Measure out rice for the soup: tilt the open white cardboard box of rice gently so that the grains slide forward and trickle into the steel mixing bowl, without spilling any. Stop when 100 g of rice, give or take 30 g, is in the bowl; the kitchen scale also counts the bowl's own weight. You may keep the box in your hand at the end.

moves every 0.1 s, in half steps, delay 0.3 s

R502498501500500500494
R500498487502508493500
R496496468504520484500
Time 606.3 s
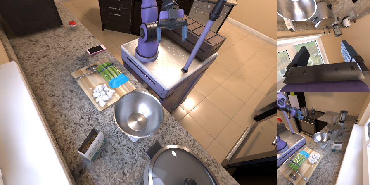C555 R544580371509556417599483499094e514521508

R490498440506536473500
R483502415509550462500
R475510399509560453500
R470520394508562451500
R462530397506560450500
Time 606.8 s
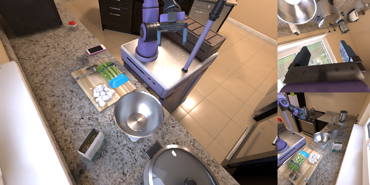C555 R542580359500559419590465474088e526515496

R455536401505560448500
R449542407503558449500
R446546412502558451500
R439550418500558452500
R434554422499558450500
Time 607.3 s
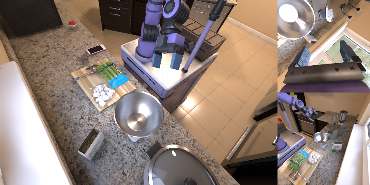C555 R531589331486568428537436432088e535511461

R428558428497558451500
R426558435498556453500
R424558442498556453500
R419560445496558451500
R416560452496558451500e459536421
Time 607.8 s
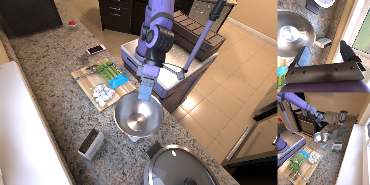C555 R513605309483576437467436431088e528516432

R412560458496558451500
R409558463494558452500
R405558468494560452500
R407552476494556454500
R416546484494550460500
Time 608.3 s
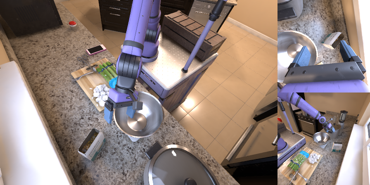C555 R489622296488581443413464467088e515526411

R430538490494542468500
R448528495496532474500
R468514499497518484500
hold
R501498502500502500500
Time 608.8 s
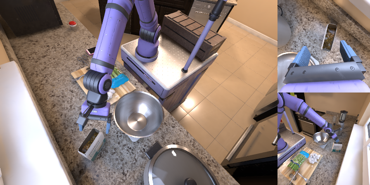C555 R468634291493583445401498510088e500536402

R502498501
hold
hold
hold
hold
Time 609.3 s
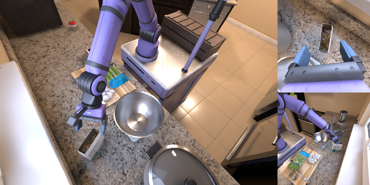C555 R466635291493583445401500513088e499537401

R505496503
hold
R503496503
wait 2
R502512501498498501505
R502528499496496501500
R502540499494494500500
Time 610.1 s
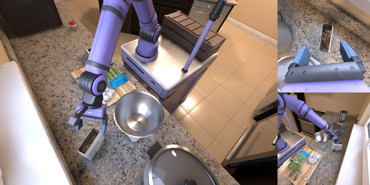C555 R467634291493583445401500513088e499536401

R503544497490494501500
R501546496490496501500
R502546493490498501500
R500544494
R500540494496500501500
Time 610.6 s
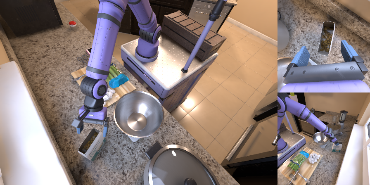C555 R467644290494580440400500509093e490541400

R502530493
R501520498500500500493
R500508500
R500504500500500500493
hold
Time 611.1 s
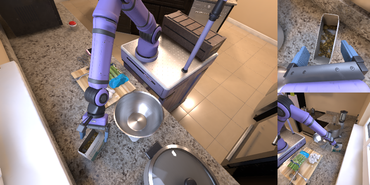C555 R467655288494577436400500509093e485547396

R502500501500500500493
hold
R501498502500500500493
hold
R502496501500500500493
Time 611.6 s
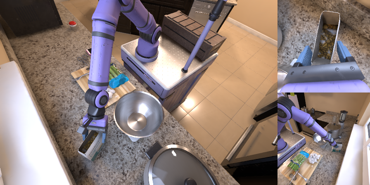C555 R467656287494577436400500509072e484548396

hold
R504498501500500500493
hold
R502498501500498500493
hold
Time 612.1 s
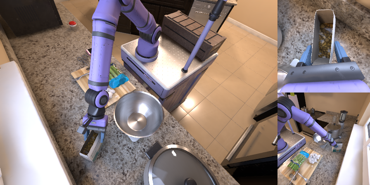C555 R467656287494577436400500509057e485548396

R502498501500500500493
hold
R501498502500500500493
hold
hold
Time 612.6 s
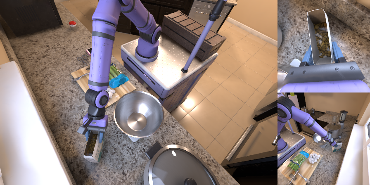C555 R467656287494577436400500509047e485548396

R501482504
R502464506
R503442510
R504426520
R506412540506500506500
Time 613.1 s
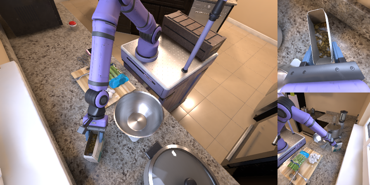C555 R467654288494577437400500509047e486546397

R511408557514500512500
R522412571518500519500
R525424582523502522500
R533436588526502523500
R540446590527502525500e590458554
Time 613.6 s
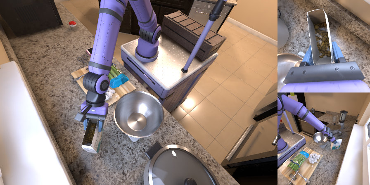C555 R469634297490581443401493508047e504531408

R549456594528500525500e574464559
R556464594531500526500e568470557
R565472591533502526500
R572478587533502527500
R580484578532502528500
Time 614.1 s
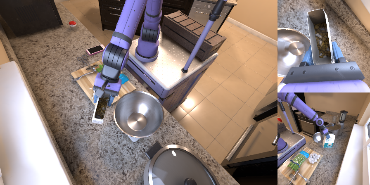C555 R478620322469589466405469504047e529519422

R588490569531500526500
R597496558530500524500
R599498551528500525500
R596502542528500523500
R586504534525500520500
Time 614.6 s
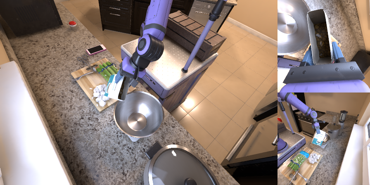C555 R499616343447584493416446493047e539516432

R568504523517500516500
R549502516512500511500
R528500510508500506500
hold
hold
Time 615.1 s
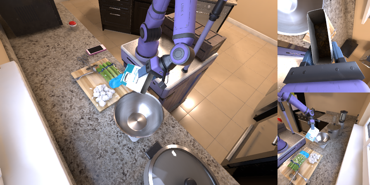C555 R520617352433573510426435481047e546517430

hold
hold
R501498502501500504500
hold
R501498504
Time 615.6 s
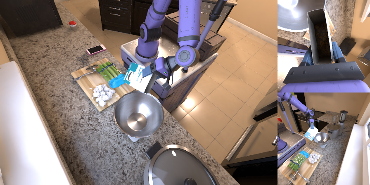C555 R522617353432572511427435480047e547517429

hold
hold
hold
hold
hold
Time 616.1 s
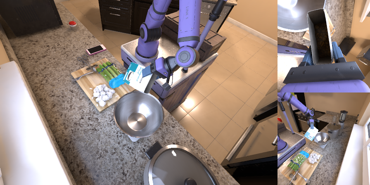C555 R522617353431572512428434479047e547518429

hold
hold
R504502499508500506500
R508508493514500510500
R511516488517500516500
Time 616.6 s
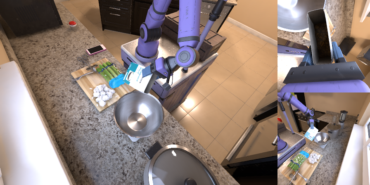C555 R522617353431572512428434479047e547518429

R513520488522500518500
R514522485525500520500
R516524485523500520500
R514522485520500519500e540538446
R513518488520500517500e536536453
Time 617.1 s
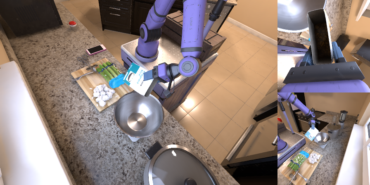C555 R524622350424561522435430469047e554524416

R513512488517500516500e529532460
R513508488516500512500e524528468
R512500490514500510500
R510496493511500509500
R506496494509498508500
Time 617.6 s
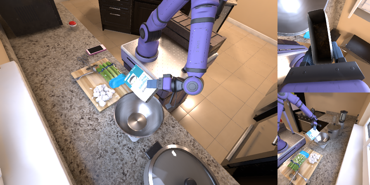C555 R528627346416544531446428457047e562533403

R505496496506498506500
R504494499504500505500
hold
hold
hold
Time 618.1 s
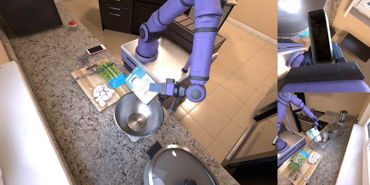C555 R530627343413536534451429450047e565536400

hold
hold
R501496504
hold
hold
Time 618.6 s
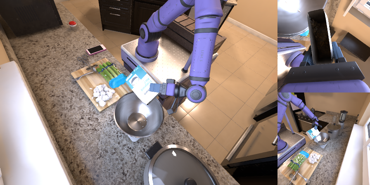C555 R530627343413536534451429450047e565536400

hold
R504494499504500505500
R505494496506500506500
hold
hold
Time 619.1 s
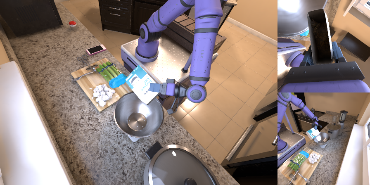C555 R530627343413536534451429450047e565536400

hold
R506494498506500505500
R509494495506500506500
R507496496504500507500
R502496501503500503500
